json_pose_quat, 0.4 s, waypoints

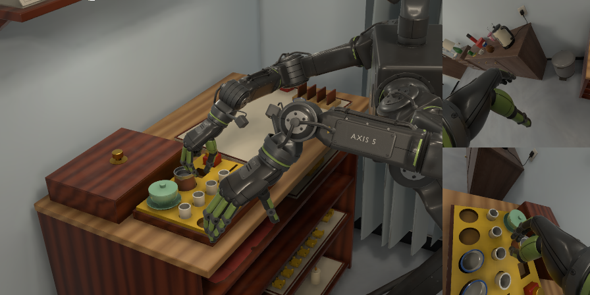R 533 9 908, 4 1 -100, 87 49 3, 16, tips 15 31 123, 23 62 125, 6 62 125, -10 40 65, -21 39 59. L 341 489 1097, 0 0 -100, -92 -38 0, 96, tips 15 12 123, 21 -106 124, 4 -106 125, -13 -107 122, -28 -104 102. Base. Camera 185 1368 1750, 18 -86 -49, -98 -18 -6
{"right": {"position": [0.533, 0.009, 0.908], "rotation": [0.014, 0.503, 0.864, 0.011], "gripper": 0.016, "thumb": [0.015, 0.031, 0.123], "index": [0.023, 0.062, 0.125], "middle": [0.006, 0.062, 0.125], "ring": [-0.010, 0.040, 0.065], "little": [-0.021, 0.039, 0.059]}, "left": {"position": [0.341, 0.489, 1.097], "rotation": [0.001, 0.832, -0.555, 0.000], "gripper": 0.096, "thumb": [0.015, 0.012, 0.123], "index": [0.021, -0.106, 0.124], "middle": [0.004, -0.106, 0.125], "ring": [-0.013, -0.107, 0.122], "little": [-0.028, -0.104, 0.102]}, "base": [0.000, 0.000, 0.000]}

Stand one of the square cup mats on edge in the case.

{"right": {"position": [0.491, -0.135, 0.907], "rotation": [0.010, 0.592, 0.806, 0.010], "gripper": 0.019, "thumb": [0.015, 0.030, 0.124], "index": [0.023, 0.064, 0.126], "middle": [0.006, 0.065, 0.125], "ring": [-0.010, 0.040, 0.066]}, "left": {"rotation": [0.000, 0.832, -0.555, 0.000]}}
